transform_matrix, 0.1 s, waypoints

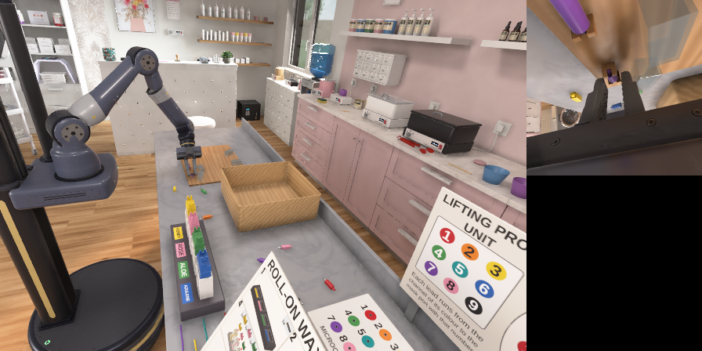R 482 45 34, 1 -64 -77, 100 3 0, 20. Base. Camera 350 -1112 645, 34 81 -47, 93 -36 7
matrix: -0.022 1.000 0.013 0.482 0.767 0.025 -0.641 0.045 -0.641 -0.004 -0.768 0.034; gripper: 0.020
base: 0.000 0.000 0.000

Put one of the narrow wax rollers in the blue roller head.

matrix: -0.022 1.000 0.013 0.481 0.768 0.025 -0.640 0.045 -0.640 -0.004 -0.768 0.034
